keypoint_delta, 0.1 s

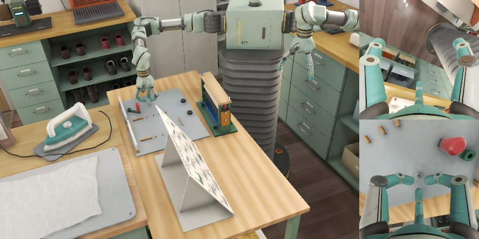R -245 937 1463, 0 100 1, -84 0 54, 24, tips 0 -20 132, 18 10 132, -17 10 132. L 449 721 1283, 0 100 0, -97 0 23, 142, tips 0 82 147, 71 -41 147, -71 -41 147. Base. Camera 1875, -5 59 80, 100 9 0

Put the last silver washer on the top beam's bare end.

R499508500505499498497499503t500500500i500500500m500500500 L500500500500500500500500500 B500500500
